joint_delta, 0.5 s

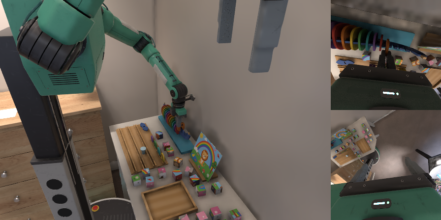R joints 141 -11 104 98 41 84 102, 420 -551 800, 0 0 -100, 0 -100 0, 110. L joints 48 44 -94 93 54 -61 75, 471 243 128, 0 0 -100, 25 -97 0, 5. Torso joints 921. Base. Camera 292 -847 889, 8 85 -52, 99 -11 -2

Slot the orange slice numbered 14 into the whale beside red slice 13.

R500500500499500501501500 L495493500486501506494495 B500500500
